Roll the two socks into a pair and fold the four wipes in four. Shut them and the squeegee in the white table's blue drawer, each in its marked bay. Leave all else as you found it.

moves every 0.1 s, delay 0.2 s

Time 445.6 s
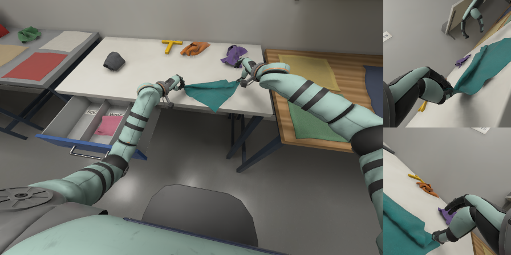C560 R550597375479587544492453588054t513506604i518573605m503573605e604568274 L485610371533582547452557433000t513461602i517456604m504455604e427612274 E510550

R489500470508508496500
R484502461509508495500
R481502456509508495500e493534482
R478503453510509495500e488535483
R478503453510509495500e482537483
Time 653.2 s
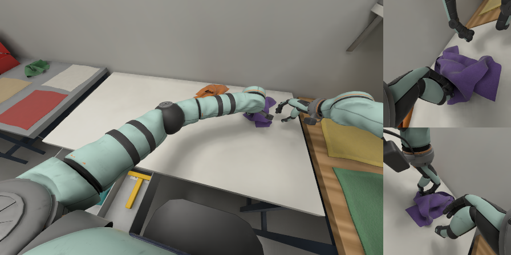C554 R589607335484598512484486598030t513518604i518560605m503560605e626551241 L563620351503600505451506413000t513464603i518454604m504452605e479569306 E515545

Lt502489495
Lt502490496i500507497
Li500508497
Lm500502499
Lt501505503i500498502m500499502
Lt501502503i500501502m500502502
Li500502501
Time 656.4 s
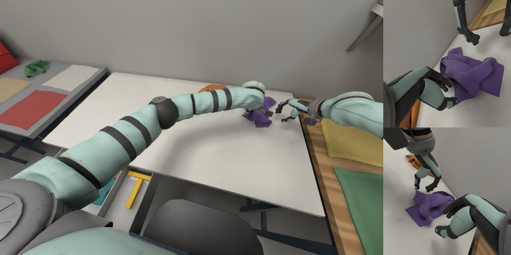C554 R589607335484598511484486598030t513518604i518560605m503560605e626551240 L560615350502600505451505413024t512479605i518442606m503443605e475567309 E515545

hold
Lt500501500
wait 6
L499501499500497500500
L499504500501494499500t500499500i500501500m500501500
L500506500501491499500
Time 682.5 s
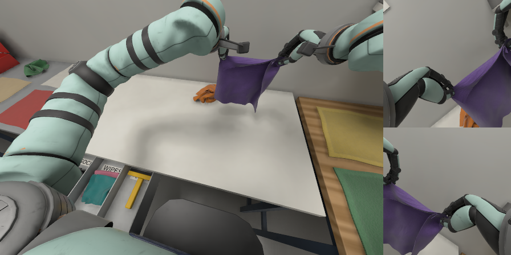C555 R562550339479588542525463589000t514537602i518548605m503546603e620536251 L522550350526591531475537411000t515462602i519451606m503454603e435546319 E515545

hold
hold
hold
hold
B499500500
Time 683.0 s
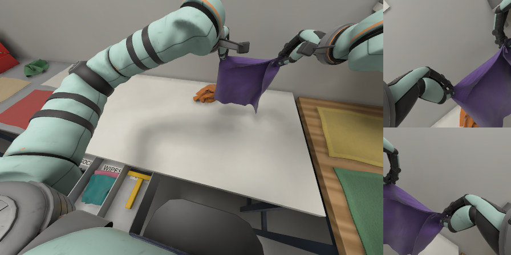C555 R562550339479588542525463589000t514537602i518548605m503546603e620536251 L522550350526591531475537411000t515462602i519451606m503454603e435546319 E515545

B493498500
B482496500
R502497495 B470493500
B460490499
B452488499
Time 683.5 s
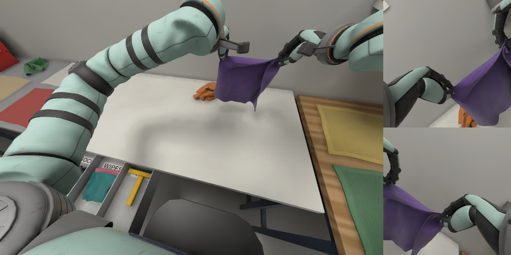C555 R562551338479588542525463590000t514537602i518548605m503546603e620536251 L522551349526592530475537410000t515462602i519451606m503454603e434545318 E515545

B446487499
B441486500
B438485500
B437485499
B439486499
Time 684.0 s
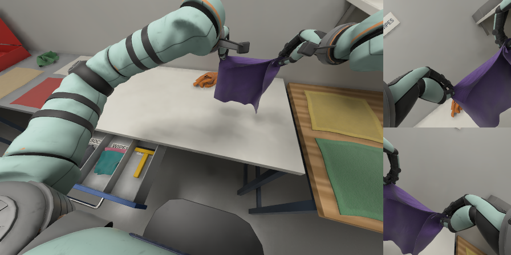C555 R562550339479588542525463589000t514537602i518548605m503546603e621536254 L522550350526591531475537411000t515462602i519451606m503454603e435546322 E515545

B443487499
B449488499
B456489499
B465491500
B475494500
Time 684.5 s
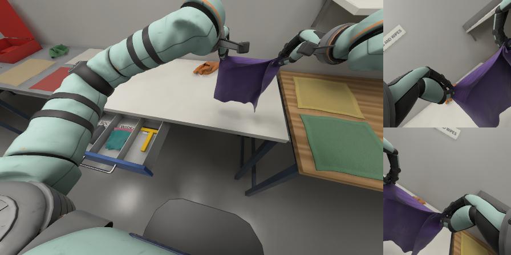C554 R562550340479588543525462589000t514537602i518548605m503546603e621536255 L522550351527591531475538411000t515462602i519451606m503454603e435546323 E515545

B486497500
hold
hold
hold
hold
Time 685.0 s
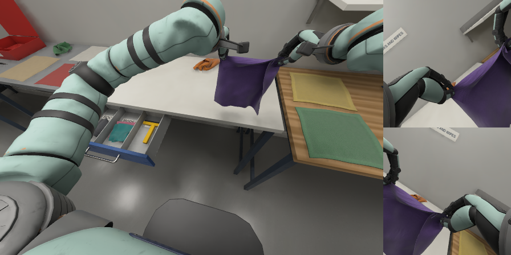C554 R562550340479588543525463589000t514537602i518548605m503546603e620536253 L522550351527591531475538411000t515462602i519451606m503454603e435546320 E515545

hold
hold
hold
hold
R499499500500500500500 L499499500
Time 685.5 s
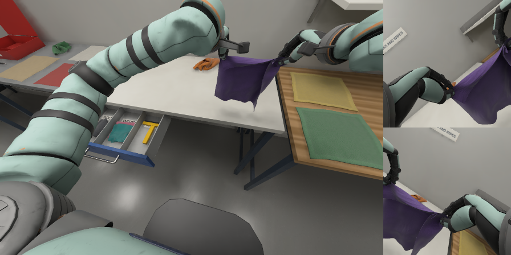C554 R562550339479588543525463589000t514537602i518548605m503546603e621536252 L522550350527591531475538411000t515462602i519451606m503454603e435546320 E515545

hold
E499500
E486500
E462500
E439500
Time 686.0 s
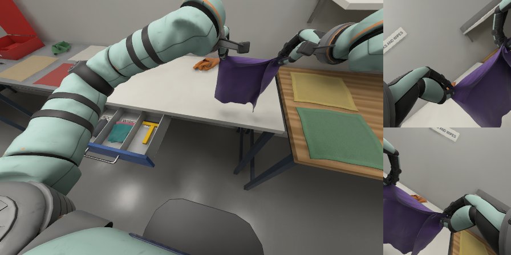C555 R561550339479588543524463589000t514537602i518548605m503546603e620536252 L522550350526591531476537411000t515462602i519452606m503454603e434546319 E515545

E432500
E447500
hold
hold
hold
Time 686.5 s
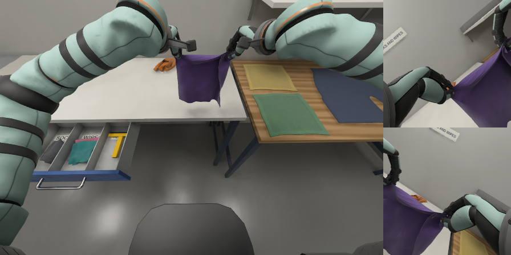C555 R528550352468588535499463593000t514537602i518548605m503546603e609536284 L487550351517591537501537407000t515462602i519452606m503454603e412545297 E498545

hold
hold
hold
hold
hold
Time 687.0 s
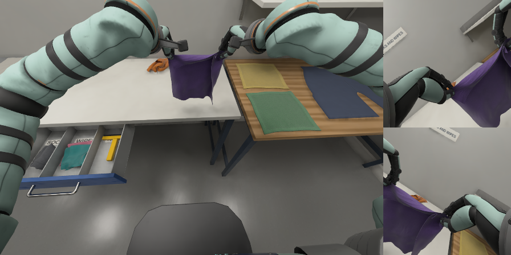C555 R525550353467588534496463593000t514537602i518548605m503546603e608536287 L484550351516591538504537407000t515462602i519452606m503454603e410545295 E497545

hold
hold
hold
hold
hold
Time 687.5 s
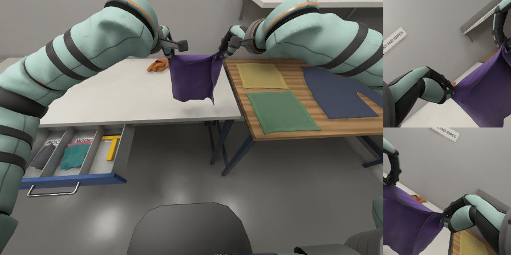C555 R525550353467588534496463593000t514537602i518548605m503546603e608536287 L484550351516591538504537407000t515462602i519452606m503454603e410545295 E497545

hold
hold
hold
hold
hold
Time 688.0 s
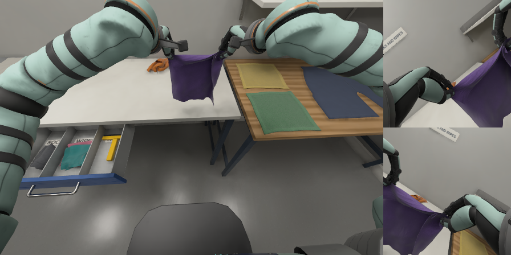C555 R525550353467588534496463593000t514537602i518548605m503546603e608536287 L484550351516591538504537407000t515462602i519452606m503454603e410545295 E497545

hold
hold
hold
hold
R500502493 L498501492
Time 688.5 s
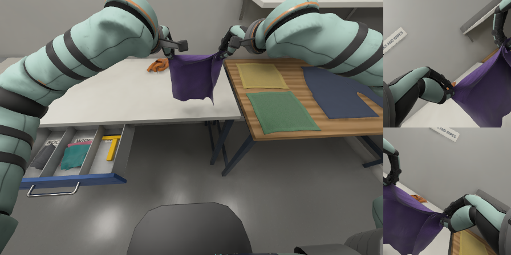C555 R525550353467588534496463593000t514537602i518548605m503546603e608536287 L484550351516591538504537407000t515462602i519452606m503454603e410545295 E497545

R500505485 L497504484
R499509478 L495508478
R498512474500500499500 L494512474
R498514476 L494514476
R499516480 L495515479
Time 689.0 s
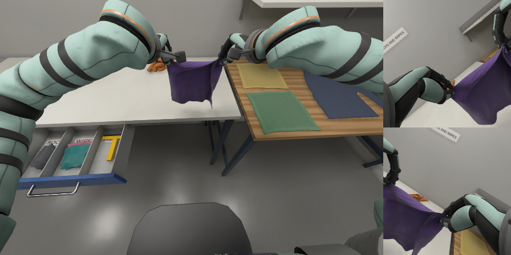C555 R524553346467588535496462592000t514537602i518548605m503546603e609536286 L483553344516591538504538408000t515462602i519451606m503454603e407546294 E497545

R500518485 L497517485
R501520489 L498519489
R502523493 L498523493
R502527495 L498527495
R502530496 L498530496500499500500
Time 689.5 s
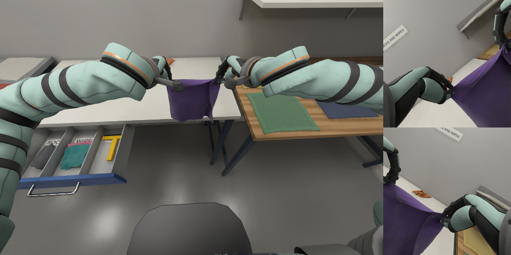C555 R523563338467588535496462592000t514537602i518548605m503546603e611540285 L482563335516591538504538408000t515462602i519451606m503454603e404551292 E497545

R502531497 L498530497
R502526498 L498525498
R502518500 L498518499
R501510507500500499500 L498511507
R501505516e496501503 L497505516
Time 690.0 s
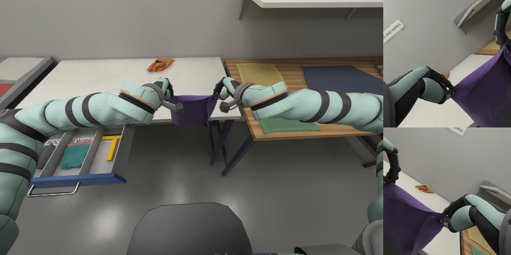C555 R523578336467588534496462593000t514537602i518548605m503546603e612550284 L482578334516591538505538408000t515462602i519451606m503454603e403561290 E497545

R501503524e494499505 L497502524
R500502529 L496502529
R500502529 L496503530
R501503527 L496503527
R501505526 L497504525
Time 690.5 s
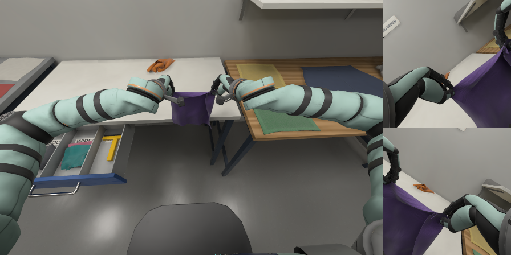C555 R522581348467588534495463593000t514537602i518548605m503546603e609552287 L481581346516591538505537407000t515462602i519451606m503454603e403563290 E497545

R501506525 L497505525
R501507524 L496507524500500500500
R501509523499500499500 L496508523499500500500e505498504
R501512523 L497510523
R501513522499501500500 L497513523499500500500
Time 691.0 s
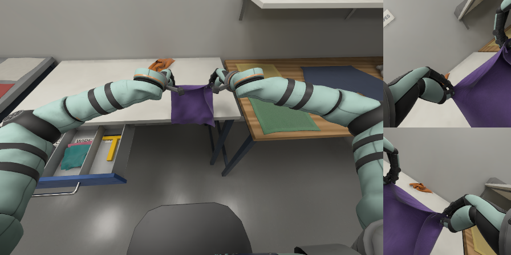C555 R522585362467588534495463593000t514537602i518548605m503546603e604555290 L481585360516592537505537407000t515462602i519451606m503454603e406563291 E497545

R501514521498501500500e488504507 L496514521498500500500
R501515519e487503508 L496515519
R501516518499500499500e487506507 L497516518499500500500
R501518517498500499500 L497518517498500500500
R501520516 L496518517
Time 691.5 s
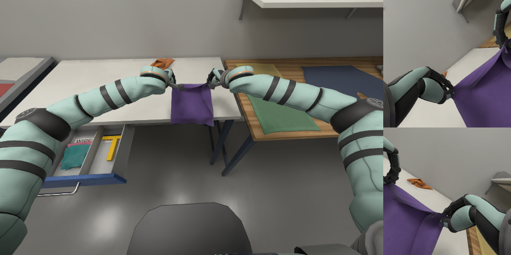C555 R521593373467589531495466594000t514537602i518548605m503546603e598557294 L480593371516593534505534406000t515462602i519451606m503454603e411564293 E497545

R502520515499501500500 L496519515499500500500
R502516511 L497516511
R502511507499500499500 L498511507499500501500
R502506503 L497506503
L497501500
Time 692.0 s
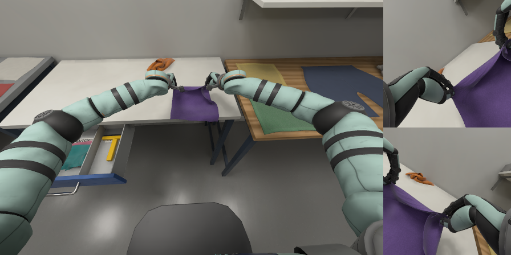C555 R521603381467590528496469595000t514537602i518548605m503546603e592562296 L480602379516593531505531405000t515462602i519451606m503454603e416567294 E497545

hold
hold
hold
R503503501 L498502501500500500500
R502506502499500499500 L497506503499500500500
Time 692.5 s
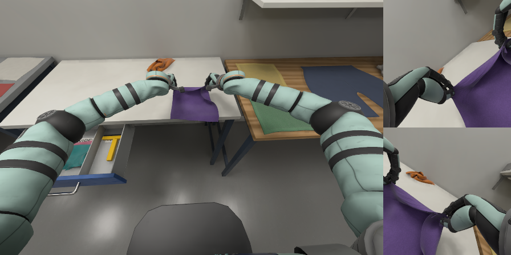C555 R521604382468590528495469595000t514537602i518548605m503546603e591562297 L480603380516594531504531405000t515462602i519451606m503454603e417568294 E497545

R502509503498501499500 L497509504498500500500
R502511505498501500500 L497510504498500500500
R502512505498500500500 L497511505498500500500
R502511505498500499500 L497512505498500500500
R502511505498500499500 L497511505498500500500
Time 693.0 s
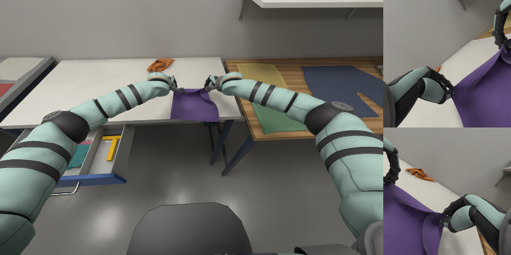C555 R521608384468591525496472596000t514537602i518548605m503546603e589563298 L480608382517594528505528404000t515462602i519451606m503454603e419569295 E497545

R502512504498500499500 L497511505498500501500
R503509503498500499500 L497509504
R502506502 L497506502499500500500
R502503500
hold
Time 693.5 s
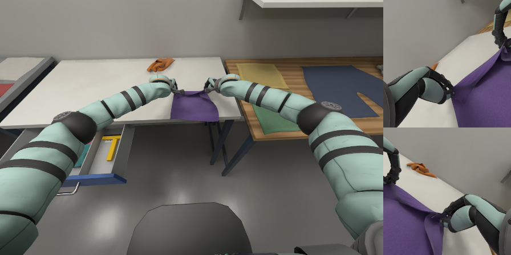C555 R521614387468592522495475597000t514537602i518548605m503546603e585565299 L480614385517595525504525403000t515462602i519451606m503454603e423570295 E497545

L498499499
hold
Rt501513494i499488495m500498499
Rt501515493i499486494m500497499 Lt499491497i498511496
Lt499492497m500501500
R502499499t500510496i498490496m501499500 Lt499496498i498508497m500500501
Rt499498500i498498499m500504502 Lt498504500i499503498m500498501
Rt499490502i498503500m500506502 Lt498510501i500498499m500495501
Rt499489502i499504500m500506502 L498498499t498510502i500496500m500495501
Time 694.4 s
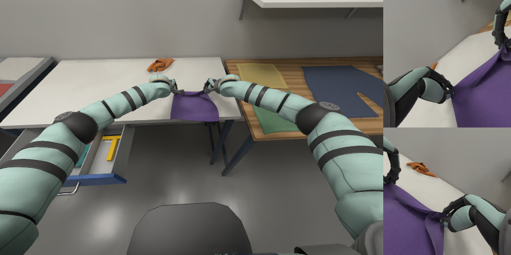C555 R521615387468592522495475597000t514537602i519548605m503545603e584565299 L480614385517595525504524403000t515462603i518451606m503454604e424570295 E497545

Rt499491502i500504501 Lt499508502
Rt500494501i500504501m500503501 Lt500505501i500496501m500497501
R500498498m500503500 Lt500503500m500497500
Rt500498500i500502500m500502500 Li500498500
hold
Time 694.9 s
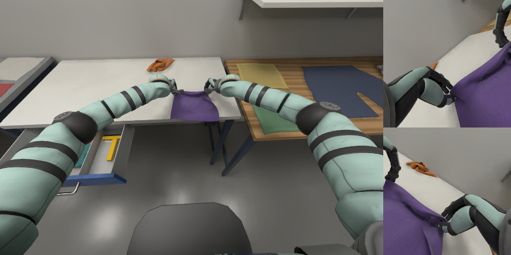C555 R521615387468592522495476597014t513526604i518552605m504552605e584565299 L479614385517595525504524403013t513474605i518448605m503448605e423570295 E497545

Rt500498500i500502500m500502500 Lt500502500i500498500m500498500
Rt500497500i500502500m500503500 Lt500503500i500497500m500497500
Ri500502500m500502500 Li500498500
hold
Rt500499500i500502500m500501500 Lt500502500i500499500m500499500
Rt500499500
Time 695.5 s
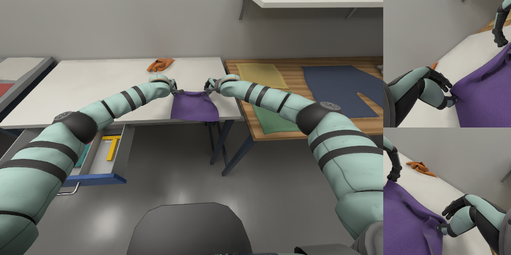C555 R521615387468592522495476597022t513522604i518556606m503556605e584565299 L479614385517595525504524403022t513478604i518444605m503443605e423570295 E497545

Rm500501500 Li500499500
hold
hold
hold
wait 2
R500498498 L500497498
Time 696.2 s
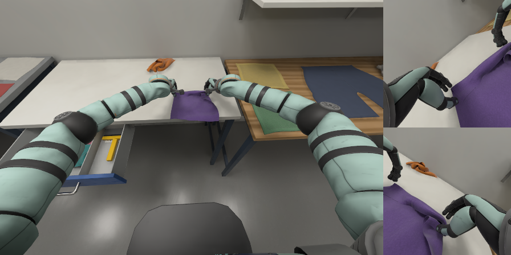C555 R521615387468592522495476597024t513521604i518558606m503558605e584565299 L479614385517595525504524403024t512479604i518442605m503443605e423570295 E497545

hold
hold
hold
R504494499t500498500i500501500m500502500 L497496498i500499500m500499500
R508490499t500497500i500502500 L494494498500500501500t500501500m500498500
R510487498501501499500t500496500i500503500m500504500 L492493498i500499500e496493501
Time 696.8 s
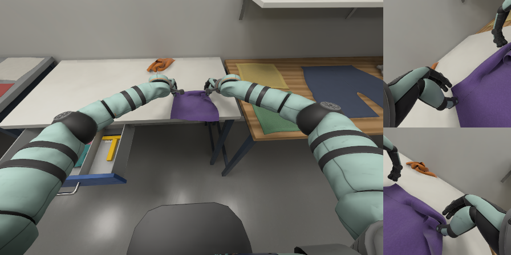C555 R522614387468592522495476597024t513521604i518558606m503558605e584565299 L479614385517595525504524403024t512479604i518442605m503443605e423570295 E497545

R512486499502501498500t500498500m500502500 L491491498500499501500t500502500i500498500m500498500
R512485499t500496500i500504500m500504500 L492490498500499501500
R512486499501500499500t500498500i500502500m500502500 L494490498500500502500t500502500
R509487498503500499500t500495500i500505500m500505500e506492499 L497490498500500502500i500499500
R508488497504501499500t500498500i500502500m500502500 L499491498499499502500
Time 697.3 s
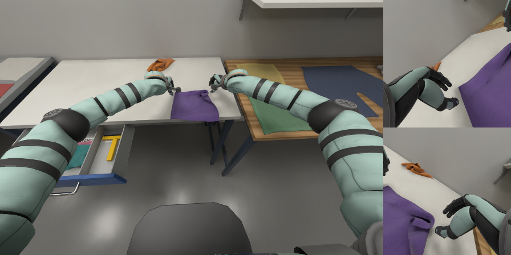C555 R528608387470593524495474596033t512517604i518562606m503562605e589562298 L475610385514596525505524403028t512481604i518440606m503440605e420567295 E497545

R507489493505500500500t500496500i500504500m500504500 L501491496499499503500
R507491488506500500500i500502500m500501500 L503491493499499504500
R506491481507500500500t500496500i500504500m500503500 L504491490499499505500
R505491476507500500500t501498500i500502500 L506491487498499505500
R505491473507500501500t501497500i500503500m500503500 L508491484498499505500
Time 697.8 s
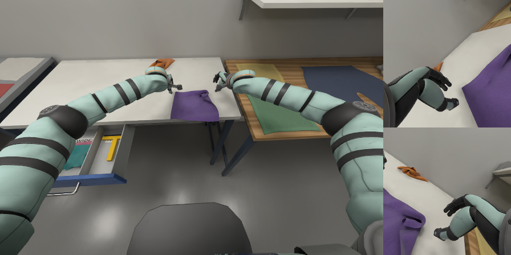C555 R532603384472590532496465594042t512512604i518567606m503566605e596560295 L475606383508597524505523403030t512482604i518439606m503440605e420565296 E497545

R504493472507500501500 L509492484499499504500
R502495476505500500500t500497500i500502500m500502500 L508494487499499503500
R501496483504499500500 L506495490499499503500
R500498491t500499500 L503497494
hold
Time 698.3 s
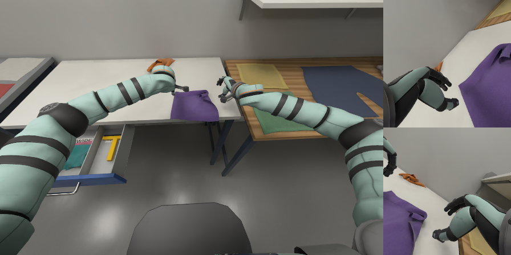C555 R535599371471586543496454589049t513509604i518570606m503570605e606565286 L479603376500598521505521402030t512482604i518439606m503440605e421564297 E497545

hold
R499498499
R499498498t500499500i500501500m500501500 L500499498t500502500i500499500m500498500
R499499495502500500500 L502501495499501500500
R499501491504500500500t500498500i500502500m500502500 L505505491498502500500t500502500i500498500m501498500
R498503486506500500500t500499500e503512493 L507509488497502500500t501503500i500497500m501497500
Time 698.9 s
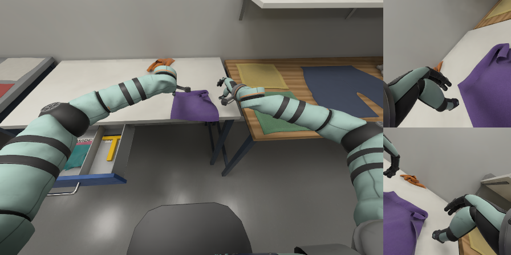C555 R535599370471585544495453588050t513508604i518571606m503571605e608566284 L480603375499598521505521402031t512482604i518439606m503439605e421563297 E497545

R497504483508500501500t500498500i500502500m500502500e504515491 L508512486496503500500m500498500
R497505481508500501500 L507513486496503500500t500505500i500496500m500496500
R498505481508500500500t500498500i500502500m500502500 L506512488496503500500t500502500i500498500m500498500
R497505480508500500500 L506510490496503499500t500505500i500495500m500495500
R497506479508500501500t500498500i500502500m500502500 L505509491496503499500t500502500i500498500m500498500e503501500
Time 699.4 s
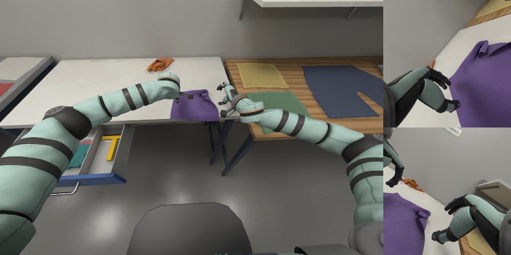C555 R534601362470578555496442581055t513506604i518573606m503573605e610572279 L484609368500599514500514401039t513487604i518435606m503435605e422566296 E497545

R497507479509500501500 L503509493497502500500t500504500i500496500m500496500
R498506479509500500500t500498500 L502508495497502500500t500503500
R498507478508500500500m500501500 L502508496
R497507478509500501500i500501500m500502500e500517483 L501507497499501500500
R497508477509500501500t500499500e500516483 L501507497499502500500
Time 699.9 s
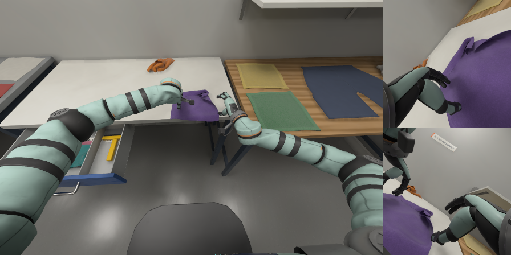C555 R533605351470568566496430571059t513504604i518575606m503575605e611584270 L487616365501600508495508400048t512491604i518430606m504430605e422568296 E497545

R497508477508500500500t500499500i500501500 L501506497498502500500
R498506481507500500500 L500504498
R499503487505500501500t500499500 L499503499
R499501493
hold
